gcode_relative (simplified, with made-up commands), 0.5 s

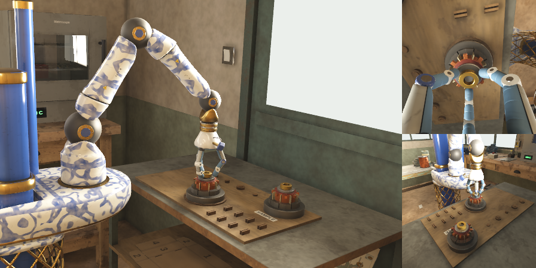R 449 -138 106, 0 0 -100, -77 64 0, 44, tips 0 -30 147, 26 15 147, -26 15 147. Base. Camera -486 -1284 583, 60 76 -23, 79 -61 5

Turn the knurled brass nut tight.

G91 G1 X0.2 Y0.1 Z-0.5 A0.0 B0.0 C-24.1 S19.9
M100 (thumb) 0.0 2.0 0.1
M100 (index) -1.8 -1.0 0.1
M100 (middle) 2.5 -1.6 0.2
